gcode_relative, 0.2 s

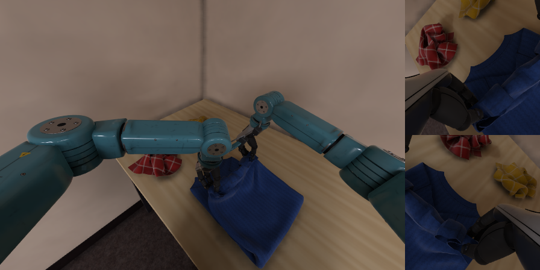R 570 -188 897, -35 -31 -88, 65 60 -47, 4, tips 17 39 123, 22 58 125, 4 58 125. L 435 -38 897, -34 -32 -88, -65 -60 47, 2, tips 16 -40 123, 19 -58 125, 4 -57 124. Base. Head 0 40. Camera 164 0 1345, 77 0 -64, 0 -100 0

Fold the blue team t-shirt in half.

T1 G91 G1 X7.0 Y5.4 Z-16.1 A-1.3 B1.4 C0.0 S0.0
T2 G91 G1 X6.4 Y6.4 Z-16.0 A-1.3 B1.6 C-0.1 S0.5
